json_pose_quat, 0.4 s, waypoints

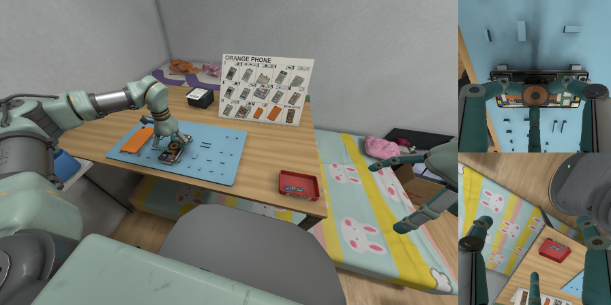R 334 -308 198, 0 0 -100, 0 100 0, 142, tips 0 -82 147, 71 41 147, -71 41 147. L 473 363 35, -1 0 -100, 86 51 0, 44, tips 0 32 133, 26 -15 133, -25 -14 133. Base. Camera 101 20 501, 64 17 -75, 26 -97 0
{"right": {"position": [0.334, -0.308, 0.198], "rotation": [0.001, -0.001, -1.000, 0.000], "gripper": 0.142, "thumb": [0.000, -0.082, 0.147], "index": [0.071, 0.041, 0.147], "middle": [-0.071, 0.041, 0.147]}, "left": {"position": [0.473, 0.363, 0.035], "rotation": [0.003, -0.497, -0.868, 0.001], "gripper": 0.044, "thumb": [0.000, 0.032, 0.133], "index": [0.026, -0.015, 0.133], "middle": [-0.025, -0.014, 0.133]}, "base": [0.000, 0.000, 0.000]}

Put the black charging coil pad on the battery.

{"right": {"position": [0.334, -0.307, 0.198]}, "left": {"position": [0.473, 0.363, 0.027], "rotation": [0.003, -0.500, -0.866, 0.001], "gripper": 0.030, "thumb": [0.000, 0.028, 0.132], "index": [0.021, -0.012, 0.130], "middle": [-0.019, -0.011, 0.130]}}
